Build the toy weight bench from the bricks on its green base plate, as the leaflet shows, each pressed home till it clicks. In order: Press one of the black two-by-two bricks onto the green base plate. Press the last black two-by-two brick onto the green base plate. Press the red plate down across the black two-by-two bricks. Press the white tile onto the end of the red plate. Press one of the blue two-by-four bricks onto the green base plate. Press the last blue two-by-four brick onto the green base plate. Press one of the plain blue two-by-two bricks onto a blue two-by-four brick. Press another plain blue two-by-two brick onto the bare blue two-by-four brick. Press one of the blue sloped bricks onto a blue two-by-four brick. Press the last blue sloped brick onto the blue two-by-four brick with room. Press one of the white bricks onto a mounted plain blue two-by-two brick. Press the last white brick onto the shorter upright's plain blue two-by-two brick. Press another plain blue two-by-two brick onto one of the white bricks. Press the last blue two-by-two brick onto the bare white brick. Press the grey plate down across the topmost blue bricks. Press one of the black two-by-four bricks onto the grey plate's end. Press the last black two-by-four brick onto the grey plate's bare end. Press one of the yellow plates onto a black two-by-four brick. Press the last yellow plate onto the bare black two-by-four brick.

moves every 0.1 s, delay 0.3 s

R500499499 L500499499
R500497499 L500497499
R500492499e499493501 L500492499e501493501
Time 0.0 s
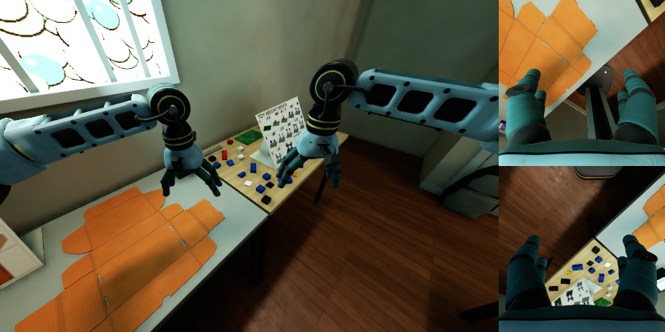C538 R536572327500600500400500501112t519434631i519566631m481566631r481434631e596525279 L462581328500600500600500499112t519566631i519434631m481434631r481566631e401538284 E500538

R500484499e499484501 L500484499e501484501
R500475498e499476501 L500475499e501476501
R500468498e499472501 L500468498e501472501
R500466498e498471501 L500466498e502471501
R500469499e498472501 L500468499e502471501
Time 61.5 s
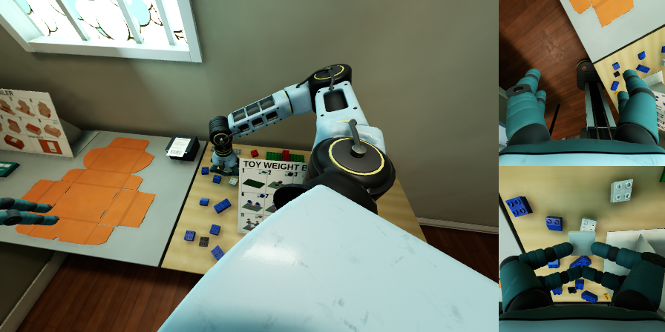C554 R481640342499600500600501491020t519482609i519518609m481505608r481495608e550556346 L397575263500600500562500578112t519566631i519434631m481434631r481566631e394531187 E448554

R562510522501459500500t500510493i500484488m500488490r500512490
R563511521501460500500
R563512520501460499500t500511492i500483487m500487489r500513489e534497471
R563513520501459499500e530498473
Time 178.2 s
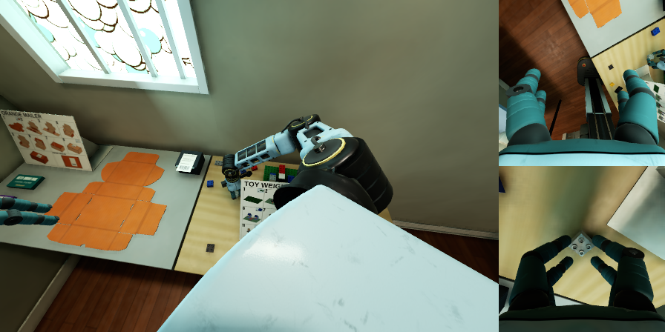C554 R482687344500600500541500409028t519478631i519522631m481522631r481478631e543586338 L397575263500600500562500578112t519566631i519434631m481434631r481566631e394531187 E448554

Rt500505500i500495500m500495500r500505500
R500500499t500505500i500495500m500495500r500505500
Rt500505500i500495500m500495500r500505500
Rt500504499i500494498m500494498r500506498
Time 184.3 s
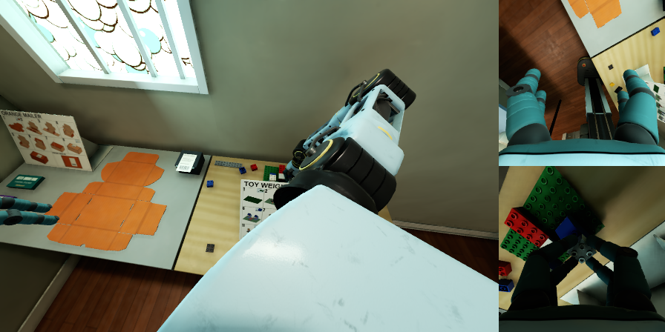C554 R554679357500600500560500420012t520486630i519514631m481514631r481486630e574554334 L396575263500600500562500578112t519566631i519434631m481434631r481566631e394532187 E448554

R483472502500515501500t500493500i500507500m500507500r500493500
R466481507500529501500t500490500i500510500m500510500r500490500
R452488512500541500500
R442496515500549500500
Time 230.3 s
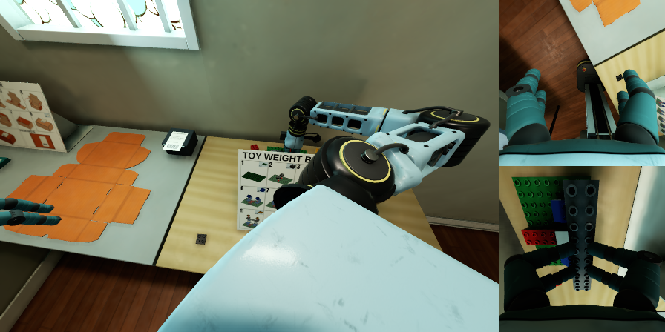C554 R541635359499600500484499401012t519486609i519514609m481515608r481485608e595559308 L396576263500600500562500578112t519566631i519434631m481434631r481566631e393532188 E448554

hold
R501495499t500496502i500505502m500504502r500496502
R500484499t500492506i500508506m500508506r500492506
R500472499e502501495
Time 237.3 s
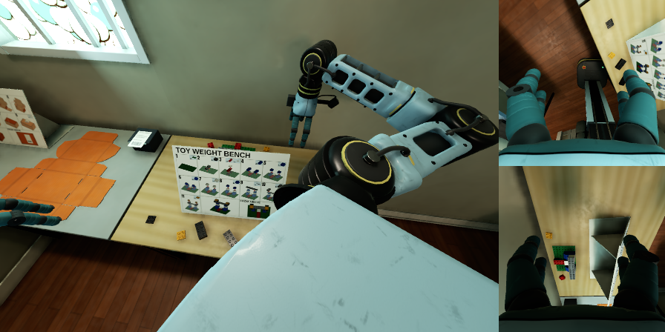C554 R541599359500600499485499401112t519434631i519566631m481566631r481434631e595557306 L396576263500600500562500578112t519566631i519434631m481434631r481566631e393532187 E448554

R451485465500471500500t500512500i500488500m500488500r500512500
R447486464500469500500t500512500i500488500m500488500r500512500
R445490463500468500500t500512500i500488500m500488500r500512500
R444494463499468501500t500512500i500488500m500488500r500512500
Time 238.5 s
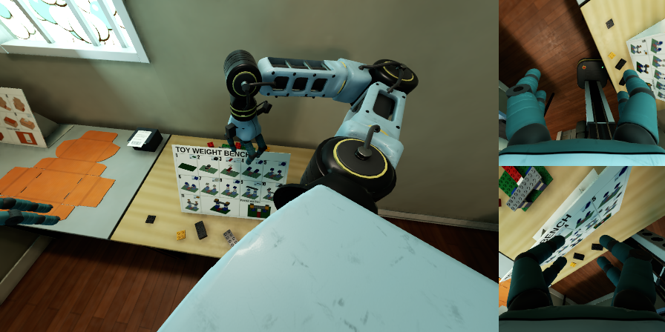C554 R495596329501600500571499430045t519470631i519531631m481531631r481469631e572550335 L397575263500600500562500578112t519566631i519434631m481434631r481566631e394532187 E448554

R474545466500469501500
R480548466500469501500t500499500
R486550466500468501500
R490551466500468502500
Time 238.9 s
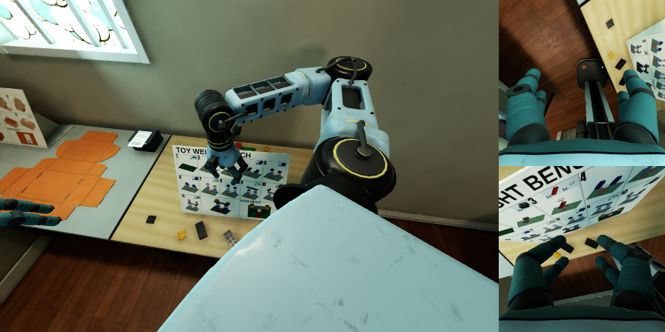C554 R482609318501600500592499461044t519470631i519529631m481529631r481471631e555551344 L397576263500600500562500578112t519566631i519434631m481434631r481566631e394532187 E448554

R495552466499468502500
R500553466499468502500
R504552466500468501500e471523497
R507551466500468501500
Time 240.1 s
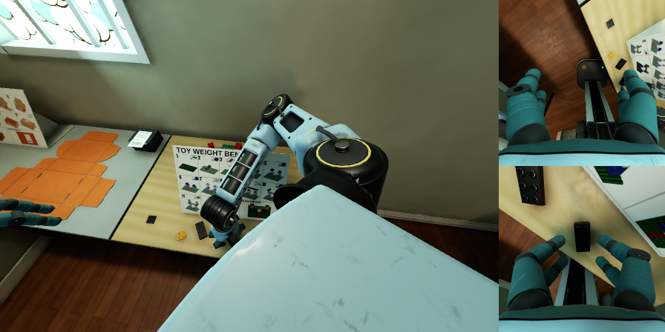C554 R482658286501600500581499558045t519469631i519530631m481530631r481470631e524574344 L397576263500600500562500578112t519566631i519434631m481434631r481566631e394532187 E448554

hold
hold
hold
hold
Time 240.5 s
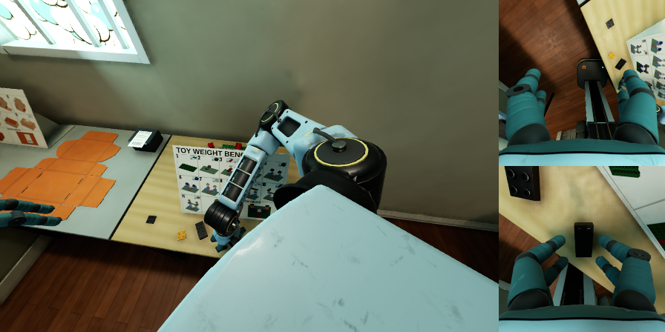C554 R482664286500600500580500560045t519469631i519530631m481530631r481470631e522577342 L397576263500600500562500578112t519566631i519434631m481434631r481566631e394532187 E448554

hold
hold
R501500500
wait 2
R502508500
R503515501
R503520501e496506497
R502518500t500505500i500495500m500495500r500505500
R501512500
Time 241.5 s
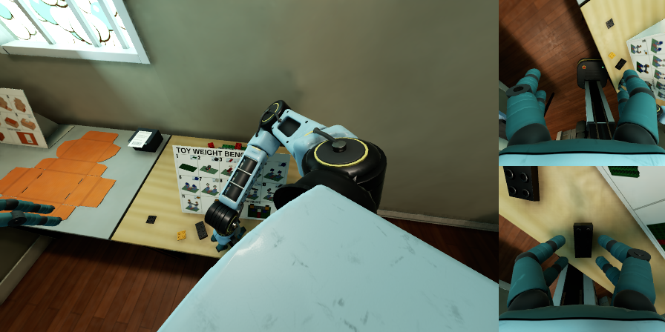C554 R482664286500600500580500560045t519469631i519530631m481530631r481470631e523578342 L397576263500600500562500578112t519566631i519434631m481434631r481566631e394532187 E448554

R501506499t500505500i500495500m500495500r500505500
R500502500t500506500i500495500m500495500r500505500
Rt500506500i500495500m500495500r500505500
Rt500506500i500495500m500495500r500505500
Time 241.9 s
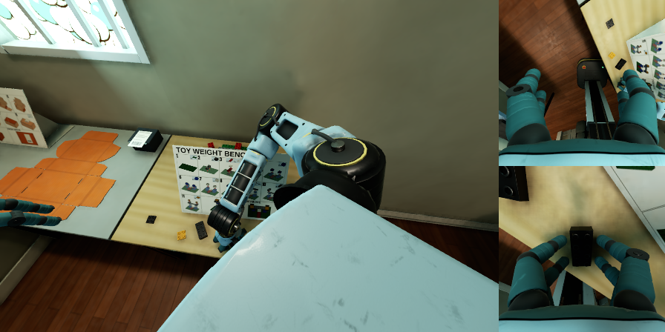C554 R483670286500600500580500560039t519473631i519527631m481527631r481473631e522579341 L397576263500600500562500578112t519566631i519434631m481434631r481566631e394532187 E448554

Rt500501500i500499500m500498500r500505500
Rt500512496i500482494m500483494r500517494
Rt500523489i500466483m500466483r500533483
Rt500531483i500455471m500455471r500543472
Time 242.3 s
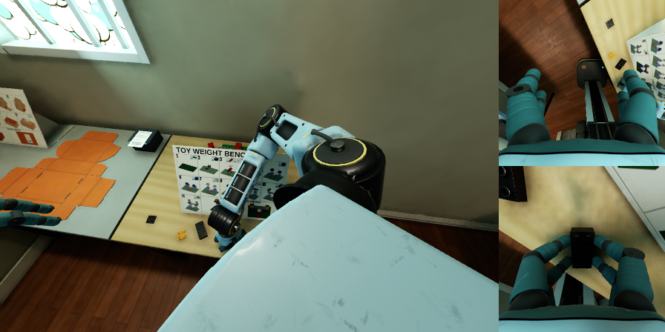C554 R482671286500600500580500560029t519478632i519523632m481523631r481477631e521580341 L397576263500600500562500578112t519566631i519434631m481434631r481566631e394532187 E448554

Rt500529484m500456472
R501495499r500541474
R501486499t500528486
R500475501
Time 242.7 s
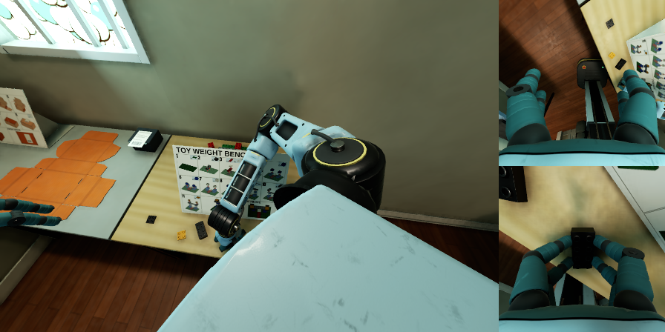C554 R482671286500600500580500560025t519481630i519522631m481521631r481481630e521580341 L397576263500600500562500578112t519566631i519434631m481434631r481566631e394532187 E448554

R499467505500502500500
R498460511500504500500
R496455518500506500500
R494450524500507499500
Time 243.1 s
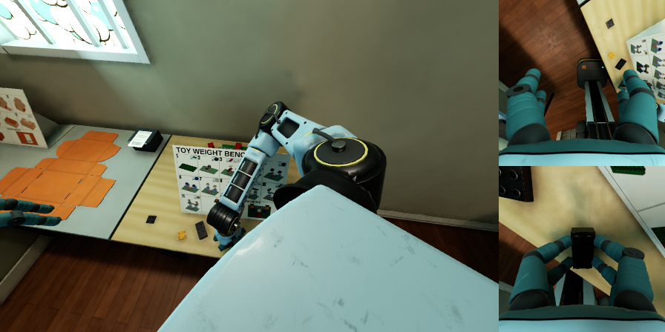C554 R482666287500600500580500560025t519481630i519522631m481521631r481481630e522578342 L397576263500600500562500578112t519566631i519434631m481434631r481566631e394532187 E448554

R493446528500508499500
R494443530500509499500
R494441531500509500500e527466506
R495440532500509500500
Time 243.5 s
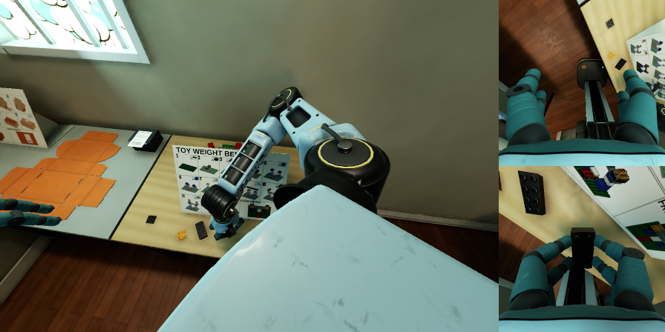C554 R481650293500600500584500554025t519481630i519522631m481521631r481481630e528570345 L397576263500600500562500578112t519566631i519434631m481434631r481566631e394532187 E448554

R495439534500510500500
R496440536501510499500
R496442537501509499500
R498445539500509499500
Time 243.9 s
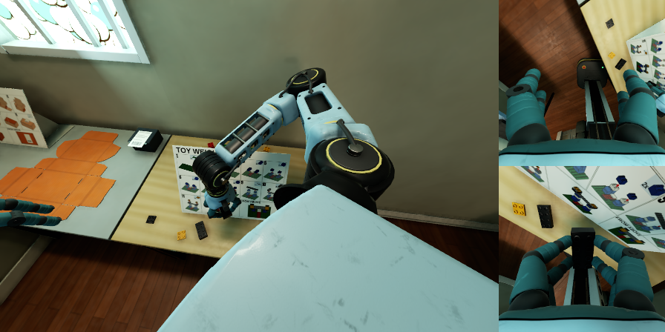C554 R479631304499600500589501545025t519481630i519522631m481521631r481481630e538559347 L397576263500600500562500578112t519566631i519434631m481434631r481566631e394532187 E448554

R499448541500509499500
R500453544500510499500
R501458546500509499500
R503465550500509500500
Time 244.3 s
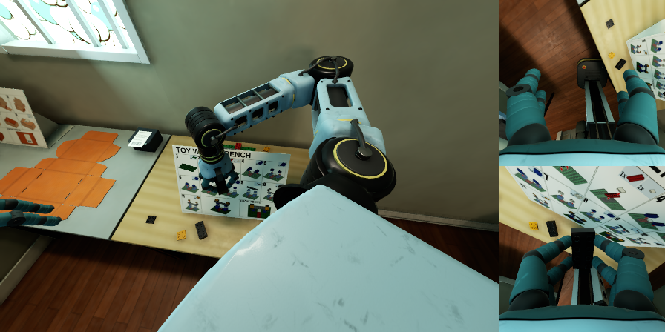C554 R477611316499600500594500535025t519481630i519522631m481521631r481481630e547551347 L397576263500600500562500578112t519566631i519434631m481434631r481566631e394532187 E448554

R506472554501509500500
R510480558501510500500
R514489561501510499500
R517500562501510499500
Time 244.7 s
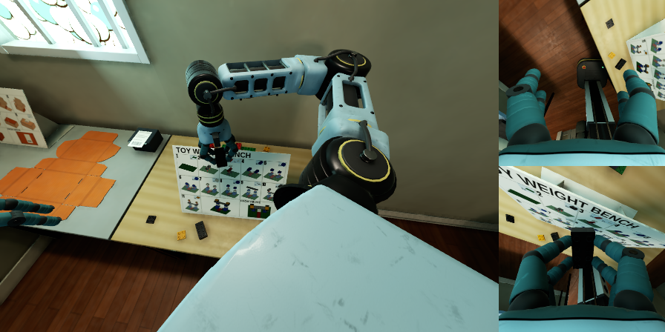C554 R478598333500600500597500525025t519481630i519522631m481521631r481481630e553548345 L397576263500600500562500578112t519566631i519434631m481434631r481566631e394532187 E448554

R519511559501509500500
R521522553501509500500
R521531546501509500500
R520539539501510500500
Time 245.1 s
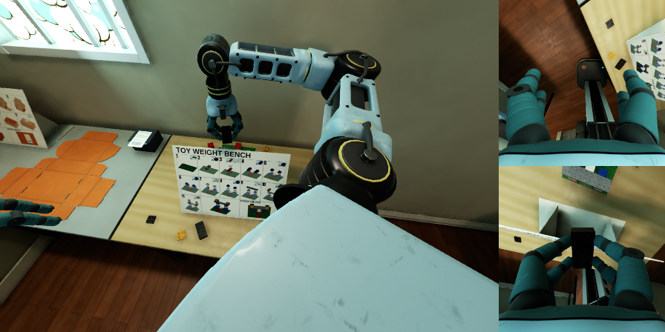C554 R482595353500600500599500514025t519481630i519522631m481521631r481481630e557548343 L397576263500600500562500578112t519566631i519434631m481434631r481566631e394532187 E448554

R518545532502510500500
R517550527502509500500
R516553522502509500500
R515555518501509500500t500527487i500456471m500456471e497505502
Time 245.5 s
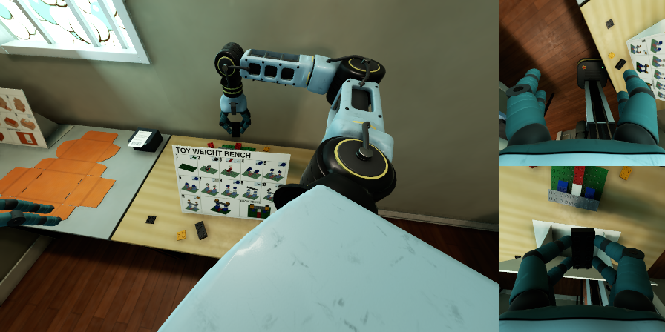C554 R489605369500600499600500503025t519481630i519522631m481521631r481481630e560550342 L397576263500600500562500578112t519566631i519434631m481434631r481566631e394532187 E448554

R514555515501509500500
R512553512501508500500
R509550508501507500500
R506545504
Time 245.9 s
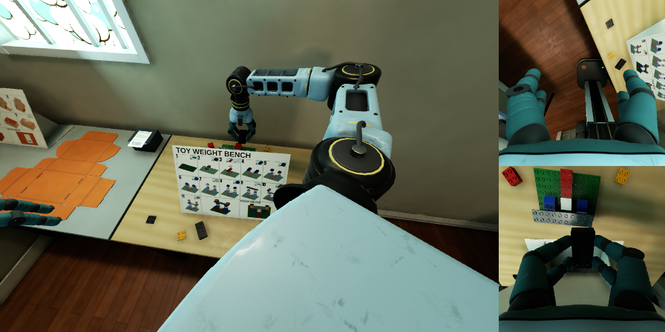C554 R494624376501600500600499492025t519481630i519522631m481521631r481481630e561553342 L397576263500600500562500578112t519566631i519434631m481434631r481566631e394532187 E448554

R503539501
R502529499
R501517498
hold
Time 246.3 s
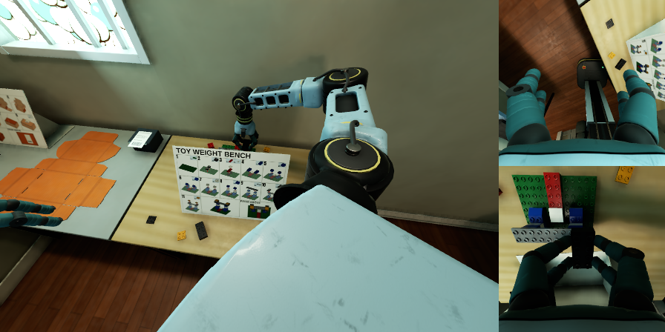C554 R496640380501600499599499485025t519481630i519522631m481521631r481481630e558556343 L397577263500600500562500578112t519566631i519434631m481434631r481566631e394532187 E448554

R500500499
R500499499
R500499499501500500500
hold
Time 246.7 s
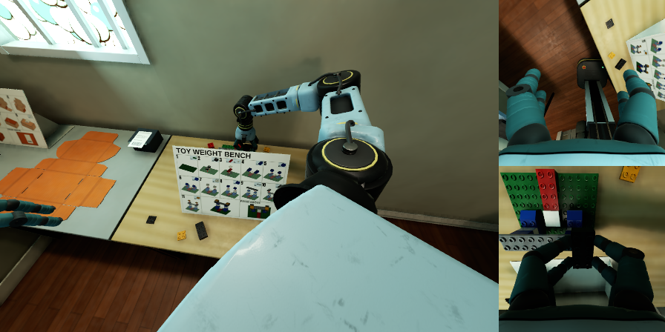C554 R497647380501600500599499485025t519481630i519522631m481521631r481481630e556558343 L397576263500600500562500578112t519566631i519434631m481434631r481566631e394532187 E448554

hold
R500500498500500499500
R500502498499500499500
R500504498
R500505498
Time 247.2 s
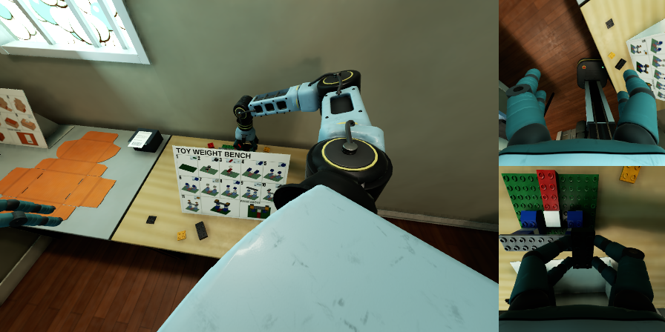C554 R497647380501600501599499485025t519481630i519522631m481521631r481481630e556558343 L397577263500600500562500578112t519566631i519434631m481434631r481566631e394532187 E448554

R501506498
R501507499
R501508499
R501511499
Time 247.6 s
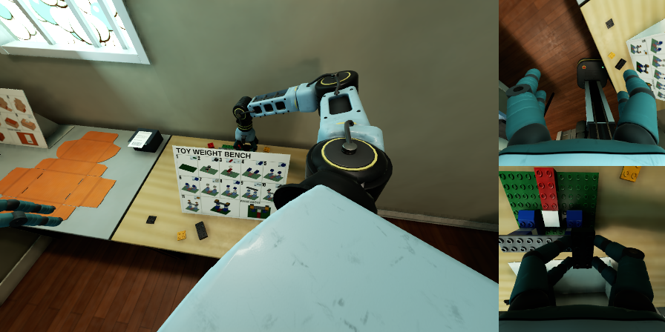C554 R497648380502600500599498485025t519481630i519522631m481521631r481481630e555559344 L397577263500600500562500578112t519566631i519434631m481434631r481566631e394532187 E448554

R501512499
Rt500529485i500457473m500457473r500541473
R501504500
R501500499
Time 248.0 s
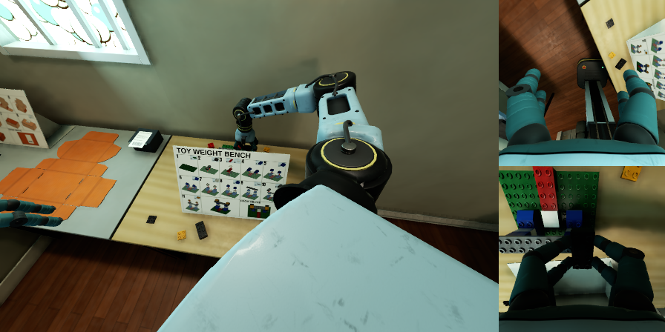C554 R496649380502600500599498485025t519481630i519521631m481521631r481480630e554559345 L397577263500600500562500578112t519566631i519434631m481434631r481566631e394532188 E448554

hold
R501500499
hold
hold
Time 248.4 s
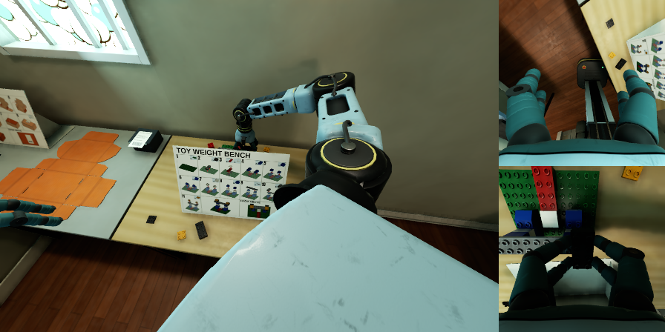C554 R496650380502600500599498485025t519481630i519521631m481521631r481480630e554559345 L396577263500600500562500578112t519566631i519434631m481434631r481566631e394532188 E448554

hold
Rt500522490i500465482m500466482r500533482
R501499499t500508497i500487496m500487496r500512496
Rt500499500i500501500m500501500r500499500
R500498499t500497500i500503500m500503500r500497500
R500498499t500496500i500505500m500505500r500496500
R500495499t500494500i500505500m500505500r500494500
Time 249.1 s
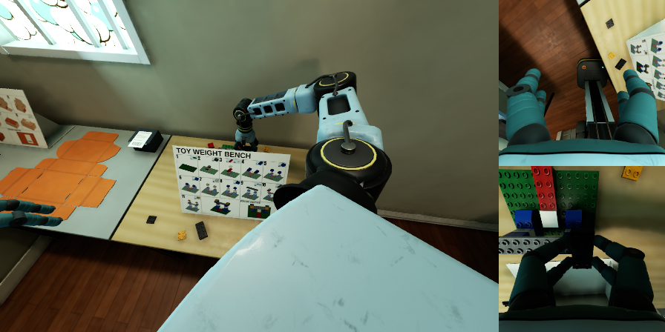C554 R497650379502600500599498485026t519480630i519522631m481522631r481479631e554559344 L397576263500600500562500578112t519566631i519434631m481434631r481566631e394532187 E448554

R500483499t500495501
R500469499i500502500
R499457497
R497451495500498499500t500497500i500502500m500503500r500497500
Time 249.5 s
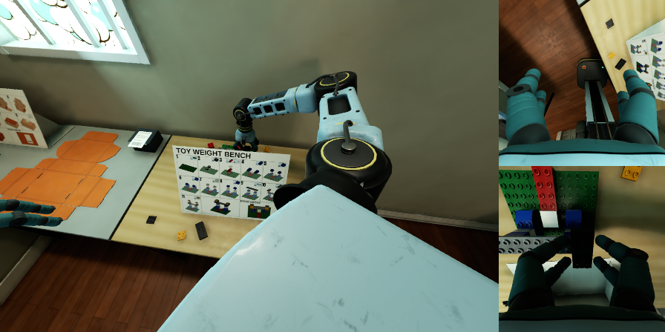C554 R497649379502600500599498485037t519474630i519527631m481527631r481474631e554559344 L397576263500600500562500578112t519566631i519434631m481434631r481566631e394532187 E448554

R493447491500496499500
R489445488499494499500i500502500
R487445484499493500500
R485445481499493500500
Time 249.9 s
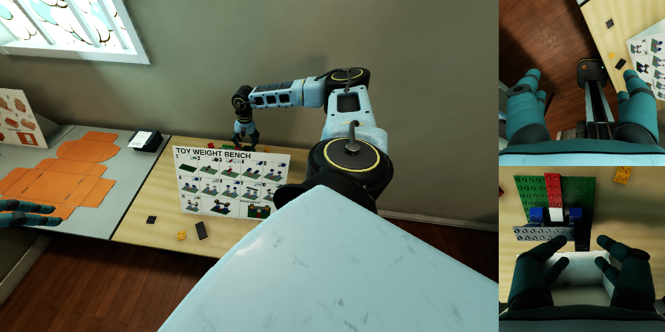C554 R496635379502600500599499486042t519471631i519529631m481529631r481471631e558556343 L397576263500600500562500578112t519566631i519434631m481434631r481566631e394532187 E448554

R484447477500493500500
R484450473500493500500
R483455467499492500500e493490503 Le501500501
R482460461499492500500
